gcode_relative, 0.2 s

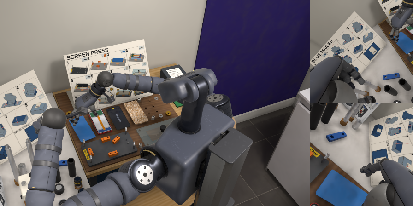R 577 39 96, 6 0 -100, 29 96 2, 96, tips 15 -10 124, 24 102 125, 6 103 125, -10 41 66, -21 39 60. L 400 310 321, 0 0 -100, -97 25 0, 14, tips 15 -27 124, 15 -67 125, 6 -43 74, -10 -40 66, -21 -39 60. Base. Camera -383 739 1311, 46 -57 -68, -73 -67 7

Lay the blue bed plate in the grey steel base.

T1 G91 G1 X18.8 Y-0.6 Z-9.3 A0.0 B0.0 C0.0 S84.5
T1 M100 (index) -0.3 -5.1 0.0
T1 M100 (middle) 0.2 -0.4 0.1
